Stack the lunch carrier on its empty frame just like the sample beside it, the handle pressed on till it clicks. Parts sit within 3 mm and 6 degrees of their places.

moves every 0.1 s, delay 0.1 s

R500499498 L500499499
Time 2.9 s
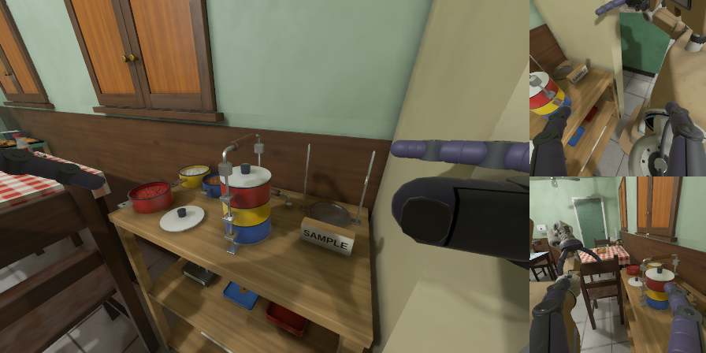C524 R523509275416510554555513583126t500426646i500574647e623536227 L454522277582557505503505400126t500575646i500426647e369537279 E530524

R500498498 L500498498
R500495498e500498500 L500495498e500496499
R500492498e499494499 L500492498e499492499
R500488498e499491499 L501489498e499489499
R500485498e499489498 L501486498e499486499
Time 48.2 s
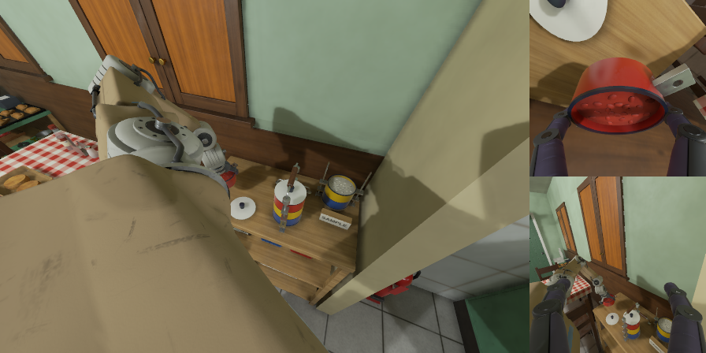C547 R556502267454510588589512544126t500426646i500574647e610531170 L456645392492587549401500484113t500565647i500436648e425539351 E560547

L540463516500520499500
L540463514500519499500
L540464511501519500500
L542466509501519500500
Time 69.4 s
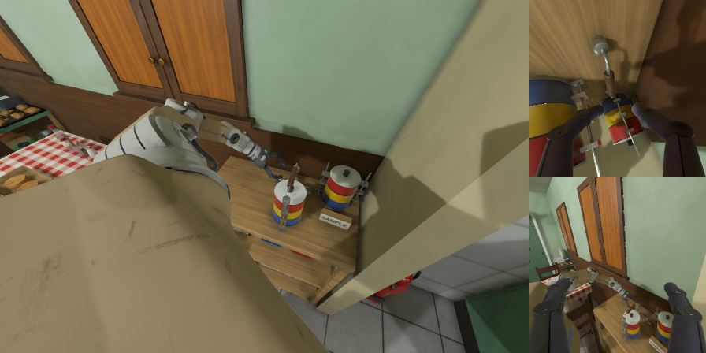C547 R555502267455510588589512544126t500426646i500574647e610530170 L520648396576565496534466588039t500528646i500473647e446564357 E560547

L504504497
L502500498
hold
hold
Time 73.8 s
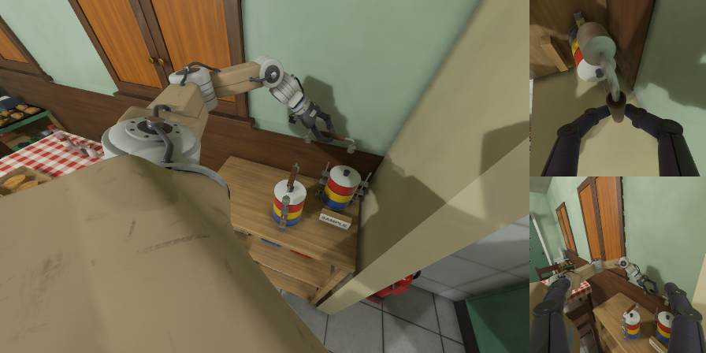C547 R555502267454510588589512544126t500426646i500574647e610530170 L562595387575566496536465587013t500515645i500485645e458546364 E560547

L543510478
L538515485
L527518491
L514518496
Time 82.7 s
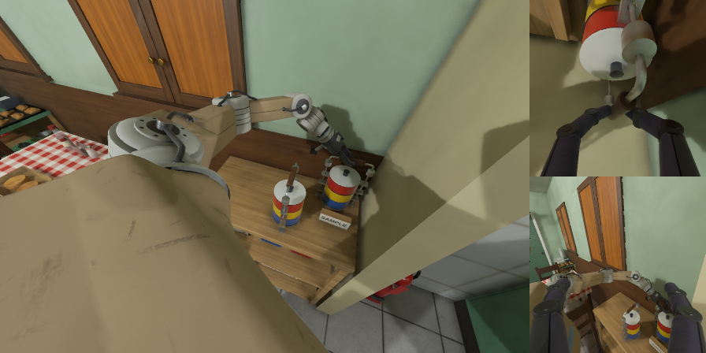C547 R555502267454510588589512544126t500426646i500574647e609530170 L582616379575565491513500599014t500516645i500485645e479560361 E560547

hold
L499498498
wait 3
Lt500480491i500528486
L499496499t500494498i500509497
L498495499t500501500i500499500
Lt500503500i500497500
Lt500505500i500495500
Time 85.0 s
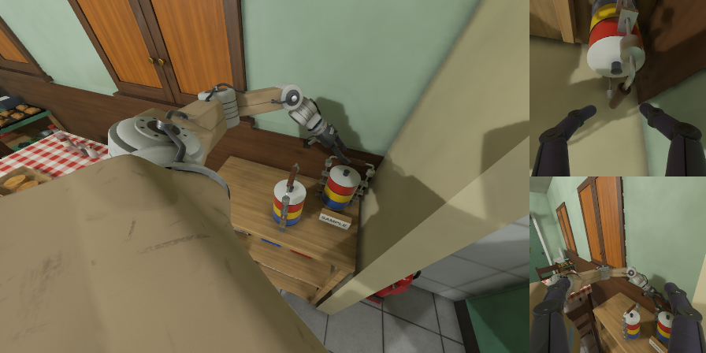C547 R555502267454510588589512544126t500426646i500574647e609530170 L573608380575565491512500599060t500538646i500462646e472557363 E560547

L469475502
L476481501
L483486500
hold
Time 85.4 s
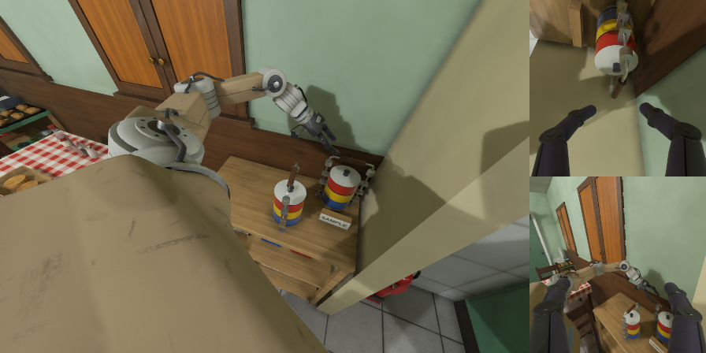C547 R555502267454510588589512544126t500426646i500574647e610530170 L562599382575565491512500599060t500538646i500462646e460551363 E560547

L498496499
hold
hold
hold
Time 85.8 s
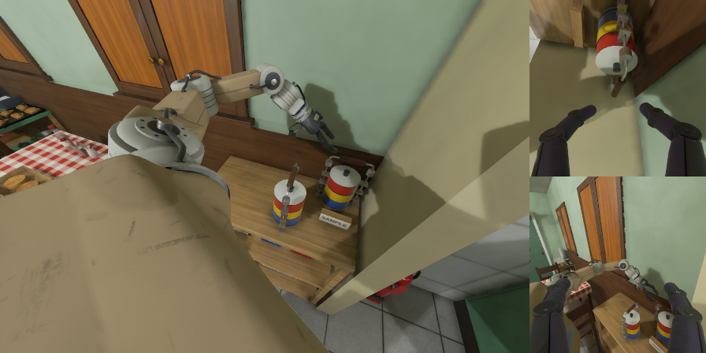C547 R555502267454510588589512544126t500426646i500574647e610530170 L560598382575565491512500599060t500538646i500462646e458550363 E560547

hold
L499499498
hold
hold
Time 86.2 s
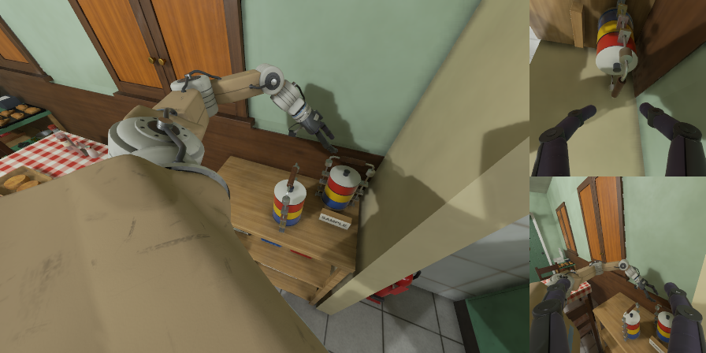C547 R555502267454510588589512544126t500426646i500574647e610530170 L560598382575565491512500599060t500538646i500462646e458550363 E560547

hold
hold
hold
hold
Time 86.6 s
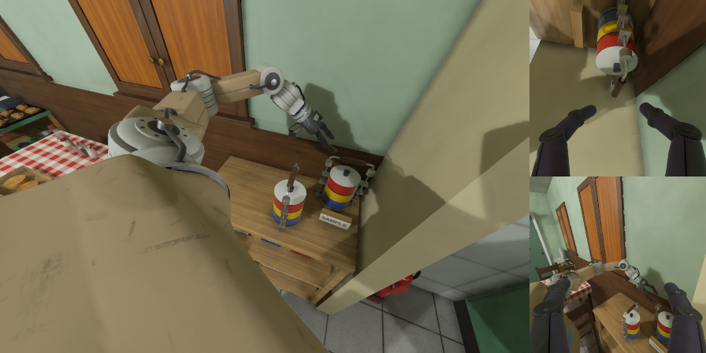C547 R555502267454510588589512544126t500426646i500574647e610530170 L560598382575565491512500599060t500538646i500462646e458550363 E560547

done
